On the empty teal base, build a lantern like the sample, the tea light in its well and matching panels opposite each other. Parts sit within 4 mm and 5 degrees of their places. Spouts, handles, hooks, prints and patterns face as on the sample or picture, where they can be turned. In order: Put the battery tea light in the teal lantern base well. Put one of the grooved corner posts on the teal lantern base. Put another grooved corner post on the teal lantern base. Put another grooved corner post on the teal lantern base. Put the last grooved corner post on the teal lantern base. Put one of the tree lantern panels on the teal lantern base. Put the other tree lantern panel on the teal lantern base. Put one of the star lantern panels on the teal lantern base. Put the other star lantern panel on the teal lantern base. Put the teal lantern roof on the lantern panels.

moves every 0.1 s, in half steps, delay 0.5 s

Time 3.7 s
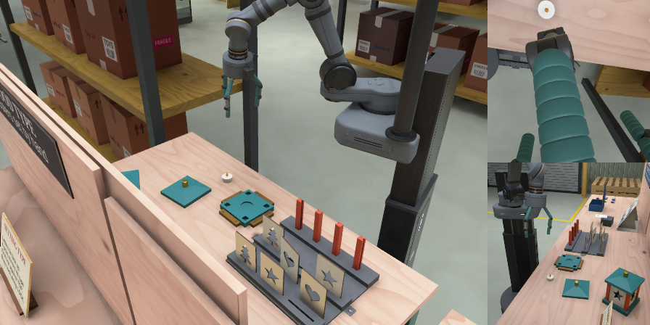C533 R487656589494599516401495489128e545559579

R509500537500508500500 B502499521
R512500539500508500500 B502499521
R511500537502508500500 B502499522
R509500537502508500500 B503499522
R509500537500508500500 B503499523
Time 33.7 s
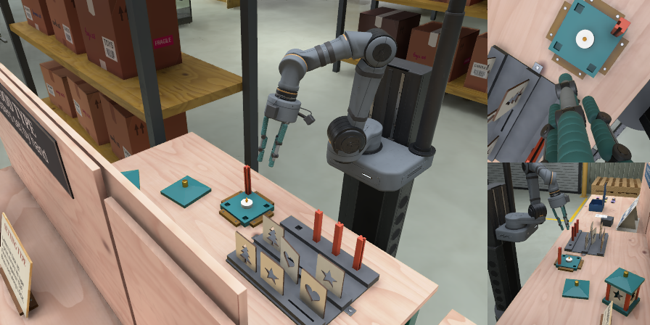C533 R515672523473594480458507590032e592591542

R572526421521498472500
R565538426516498477500
R547542450508498486500
R524542475
R507528493498500498500
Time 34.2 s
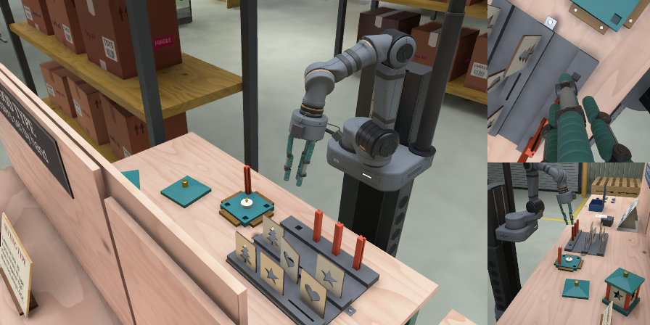C533 R535675501483598487456504590032e599590535

hold
R498500500
hold
R500502500
R498522502500502500500
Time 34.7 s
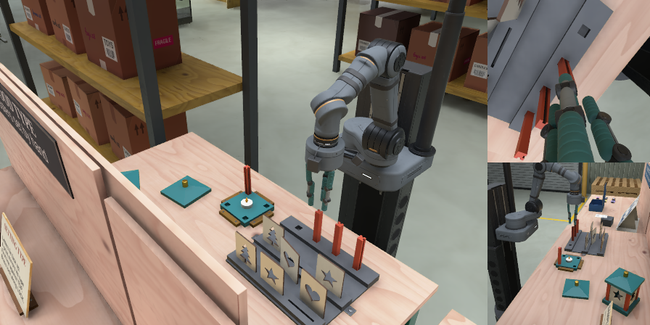C533 R550685485500600501455499589032e590593523

R497548505
R496558503
R498552502
R502532500
hold
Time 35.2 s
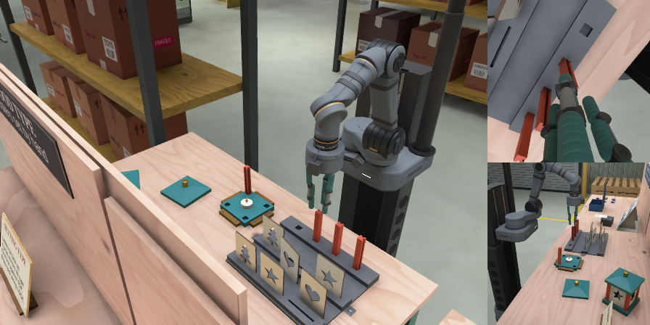C533 R549687485500600500456500590032e590593523

hold
R498500500500500500474
hold
R500500500
hold
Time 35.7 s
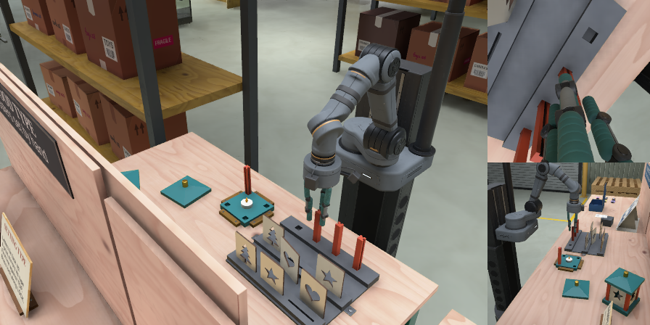C533 R549698486500600500456500590032e586595520

hold
hold
hold
hold
R500480500
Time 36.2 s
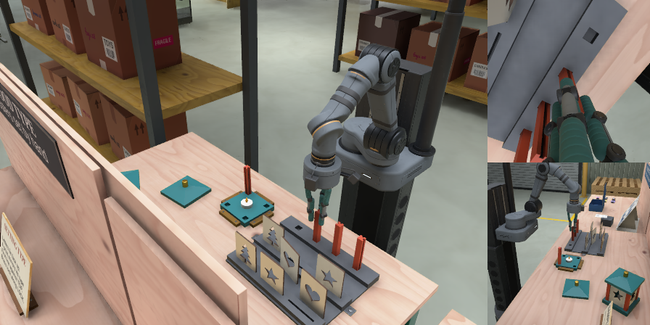C533 R549698486500600500456500590020e586595520

R496462503
R476454513
R452460524
R420474540
R396488553
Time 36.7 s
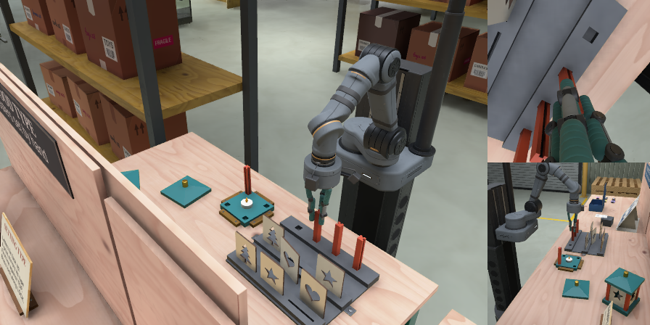C533 R549698486500600500456500590019e587594520

R385496557
R387498557
R387500558
R389502558498498502500e419522512
R393506555
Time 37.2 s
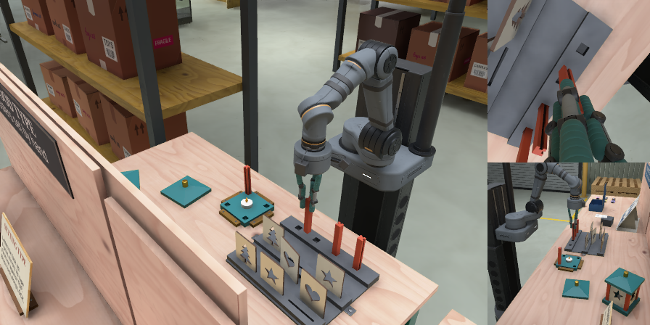C533 R536688492500600500456500590019e579594524

R406514549
R437524531500500502500
R470528514
R493518503
hold
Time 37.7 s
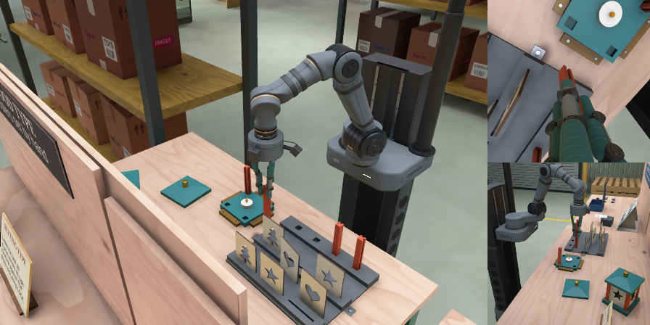C533 R505688508501600500456500590019e556599527

hold
hold
R502504498500490500500
R502508498500482500500
R502514500
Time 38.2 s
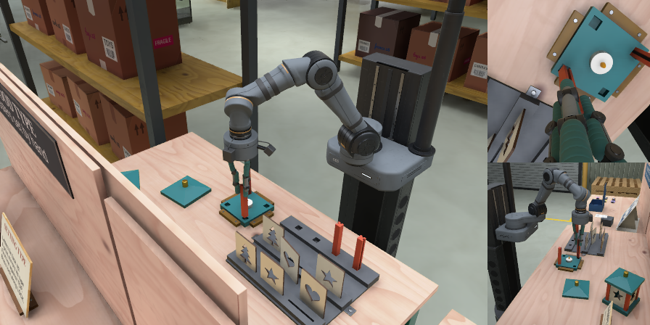C533 R494693513500600500456500590019e548602528

R500516500500496500500
R500510500
hold
hold
R500510500
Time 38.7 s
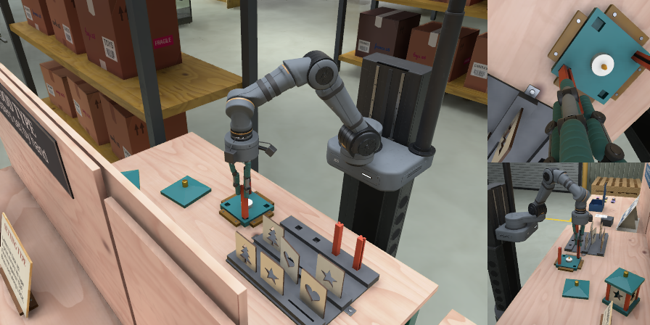C533 R494694513500600500449500586019e548602528

R500518500
R500526500
R500532500
R500536498
R501540496
R503538493
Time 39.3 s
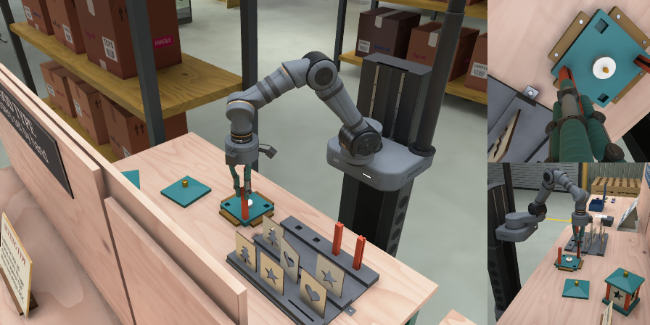C533 R494696513500600500448500586019e547602528

R503534493
hold
hold
R503516493
R503504493497500496510
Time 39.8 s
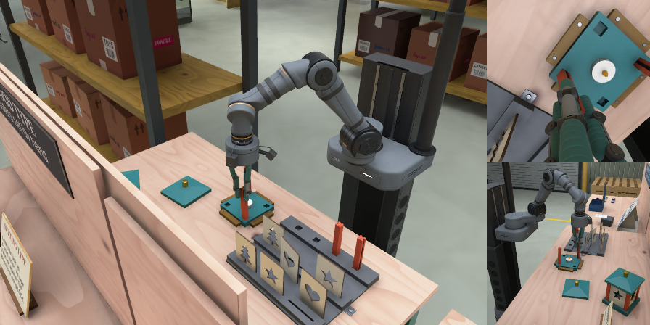C533 R493698514498600500448499586019e546603527

R503502493
hold
hold
R500496502
R500478500
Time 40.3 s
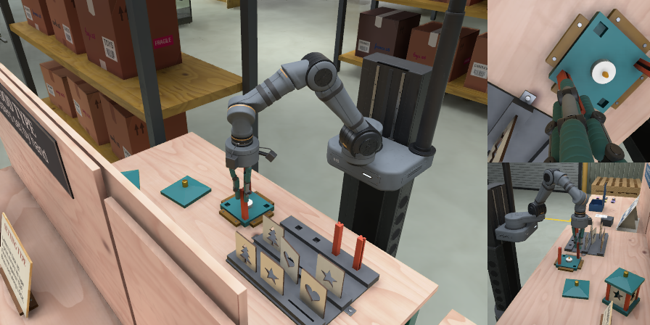C533 R493699514499600501448499586020e547603527

R500456500
R500426500
R502406500500500500503
R511402492498500502500
R527412481493500505500
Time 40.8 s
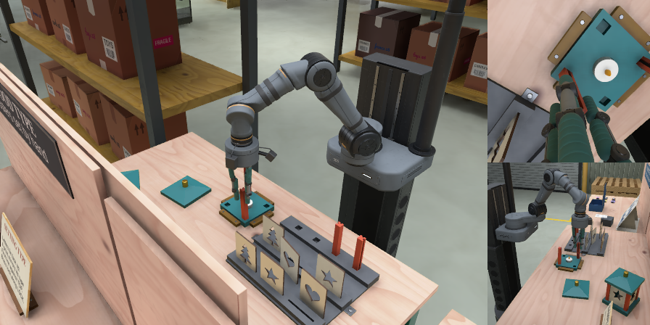C533 R494697513500600500448500586029e547602528

R556442461482502514500
R580476442474502521500
R595500435470504526500
R597510434474504523500
R596516437482504514500
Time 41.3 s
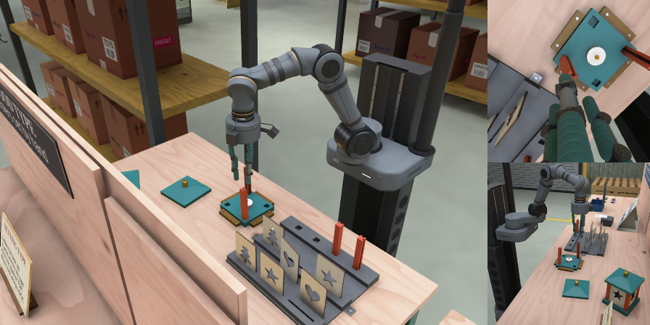C533 R496675512497600497448501586032e555596531

R594518439493504503500
R596520439503504495500
R598520440512504488500
R598520440522504477500
R597520443529504472500
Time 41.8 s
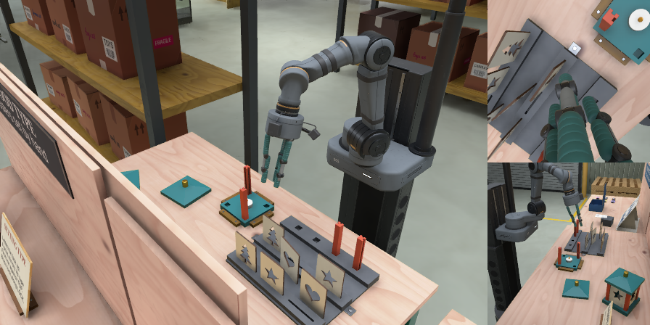C533 R521673495478594475450511586032e590590534

R593524445528502474500
R586528451522502479500
R561532466512502488500
R531532482503500493500
R511520494
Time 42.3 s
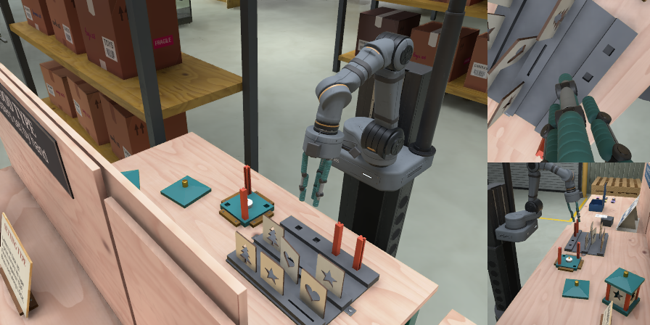C533 R547678480490599489455505589032e595591527

R502506498
hold
R500498500500500500500
hold
hold
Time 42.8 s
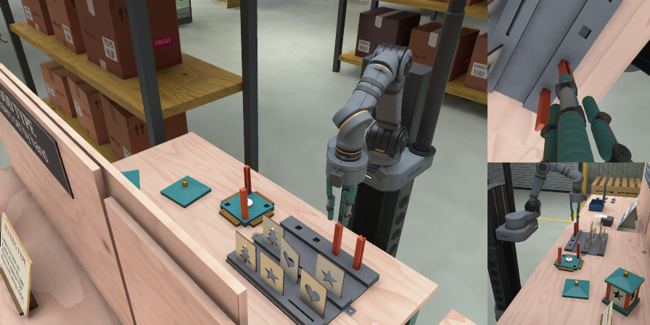C533 R561686472500600501456500590032e593594518

R498528502500502500500e502508491
R498556502
R500560502500502500500
R500548500
R500528500
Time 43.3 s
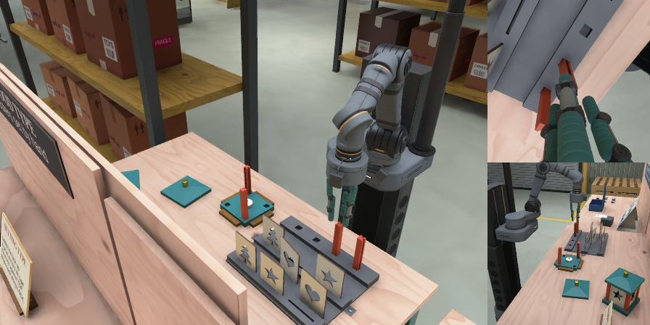C533 R561686472500600500455500590032e593594517

R502510500
R500500500
R500500500500500500474
hold
R500500500
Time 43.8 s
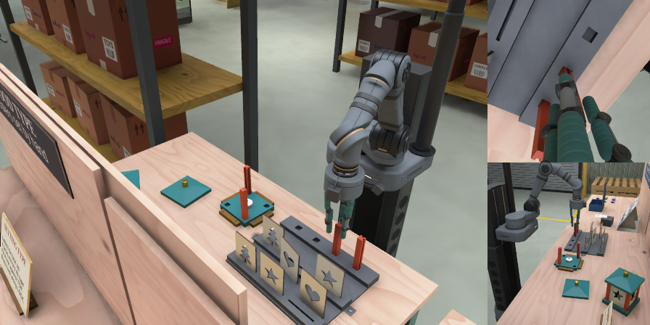C533 R561698472501600500457500590032e592597513

hold
hold
hold
hold
hold
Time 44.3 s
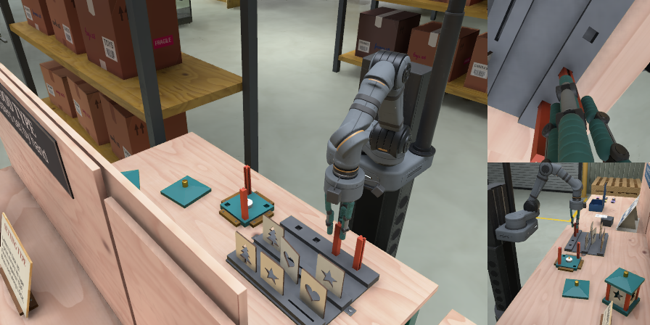C533 R561699472500600500457500590021e592597513

R500482500
R496464503
R487456515500496500500
R472460534500490500500
R453472554500474500500
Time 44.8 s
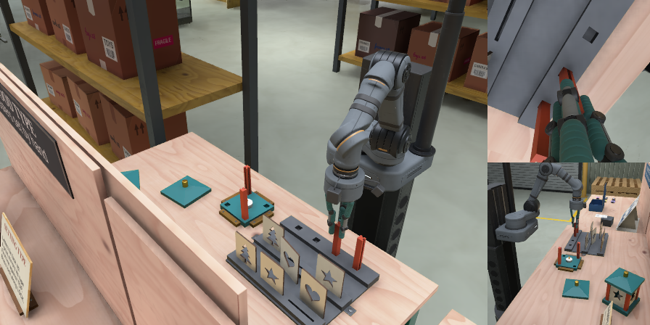C533 R561698472500600500457500590019e592597513

R442486568500458500500
R444496568502450500500
R451500560502446500500
R455500553502444500500
R455500553502444500500
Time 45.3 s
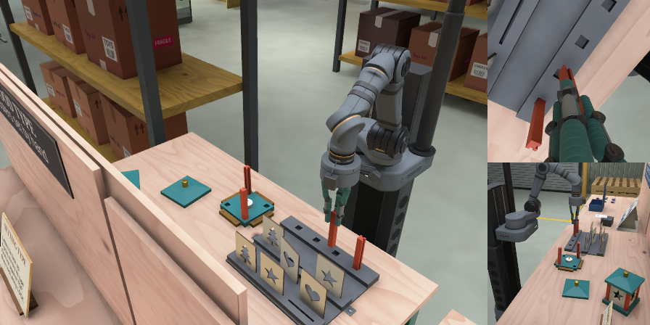C533 R555689478500600499448500586019e592594520

R453500554502444500500
R453500554500444500500
R453500554500446500500
R456500555500446500500
R453500554500444500500e474500511
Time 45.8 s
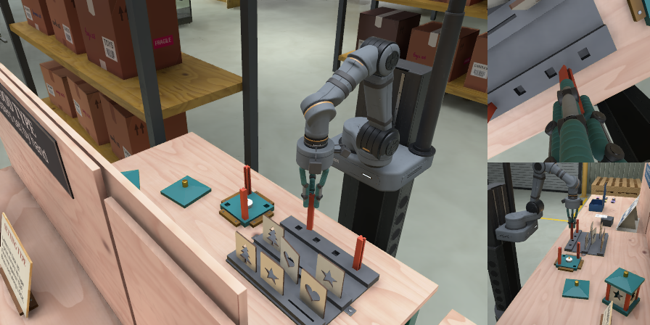C533 R542688495500600500414500551019e586592527

R453500554502444500500
R452500556502444500500
R449502561500446500500
R443508566500456500500
R445514566500468502500
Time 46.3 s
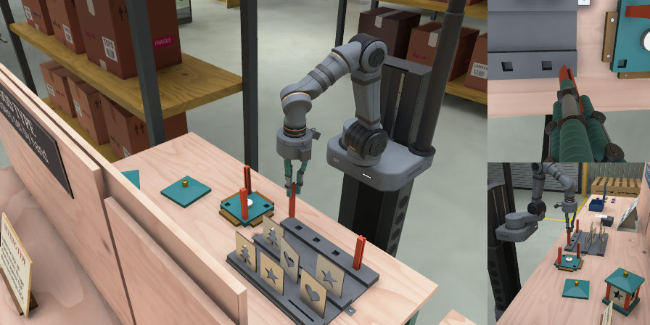C533 R529688509500600499400500502019e578591531

R462522546500480502500
R482526522
R495518507
R500506500
hold
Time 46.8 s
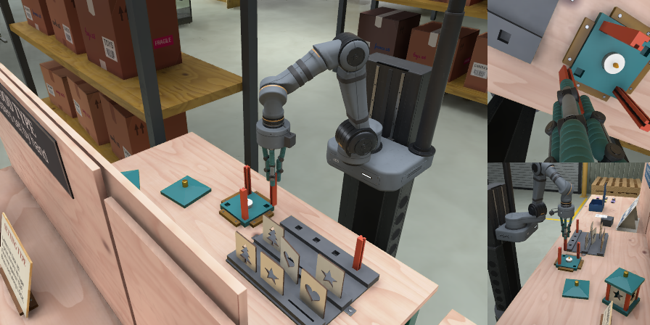C533 R514690526500600500408500460019e567592536

hold
R502502498500496500500
R504506497500494500500
R502512498
R500514500
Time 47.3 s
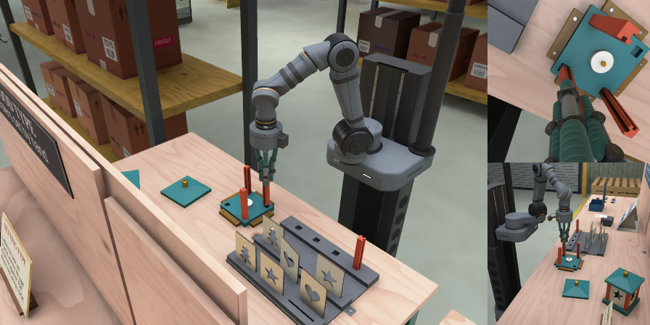C533 R512694529500600500410500457019e563592537

R500510500
hold
hold
R500510500
R500518500
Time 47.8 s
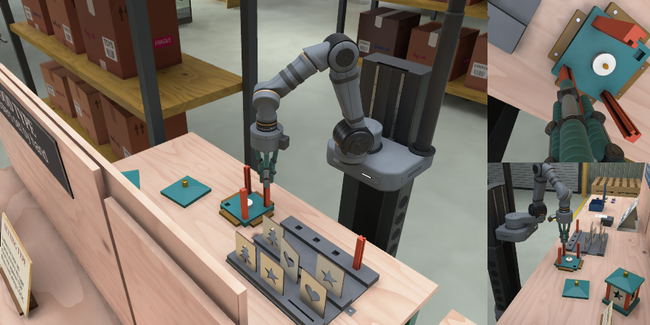C533 R512696528500600500411500454019e563593537

R500526500
R500532500
R502538500
R504542501
R505536503
hold
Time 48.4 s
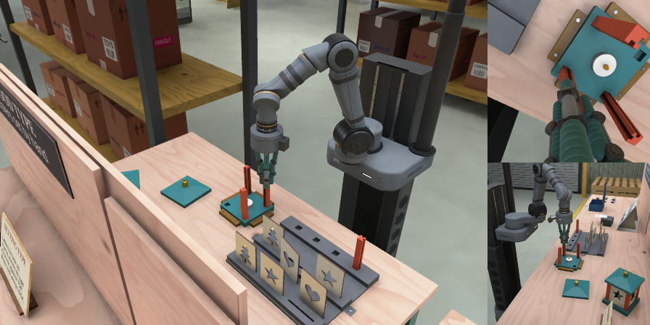C533 R512696528499600500411499454019e562593536

hold
R507530503
hold
R496502499500500500500
hold
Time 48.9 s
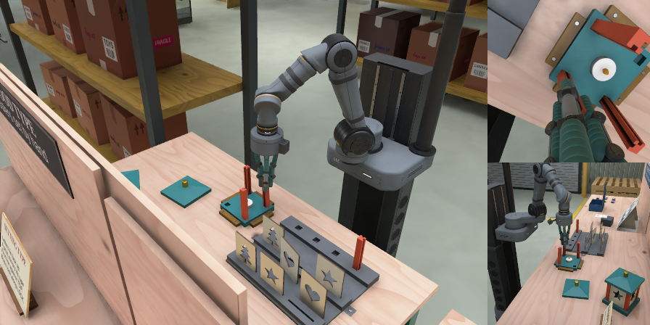C533 R511699528497600499411497454019e561593536

hold
R500502500
hold
hold
hold
hold
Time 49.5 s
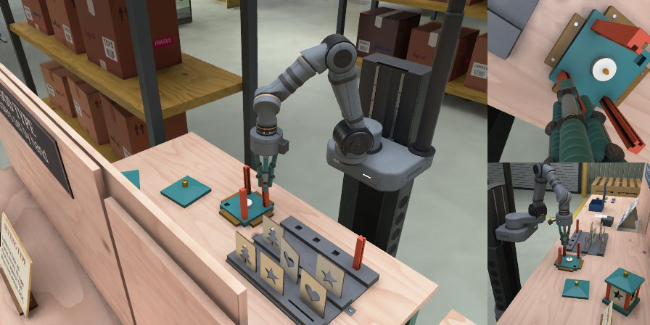C533 R511699528498600499412498453019e561593537

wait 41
R502502500502502498500
R504502501
R507502503503502495500
R509502504503504495500
hold
hold
hold
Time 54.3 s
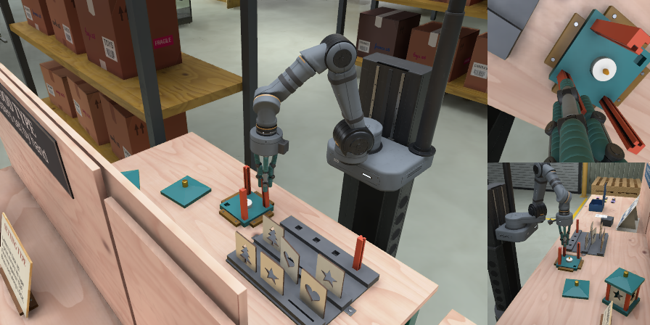C533 R511699528498600499411497454019e562593536

R504504501500500502500
R504504501499500506511
hold
hold
hold
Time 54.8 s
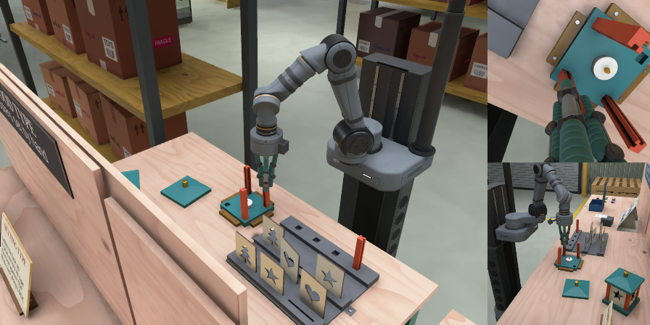C533 R512699528499600499411499455019e561593536

R500494502
R502474502501500496500
R502450500503500493500
R501420496499500496500
R508398488494500501500
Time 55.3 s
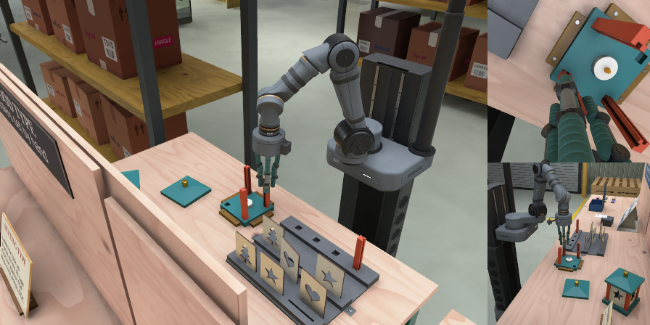C533 R512699528496600499411496455030e563593536

R526398466485500509500
R546420440476500515500
R565456414471500518500e616500498
R575490402469500520500e623502484
R580508399477500517500e609502483
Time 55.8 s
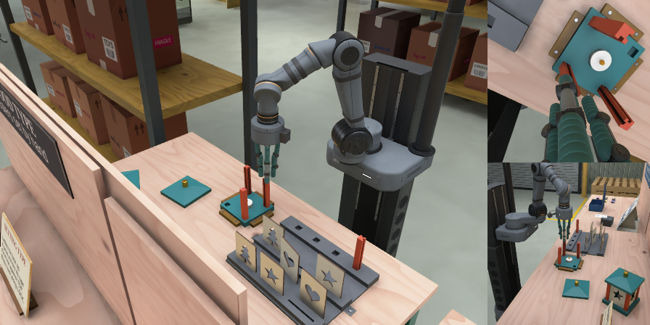C533 R513683527498600498411497455030e570591539

R581512403485502509500e586498490
R579514405e562498494
R578516406500500500500e538498495
R581516405507498495500
R583516404516500489500
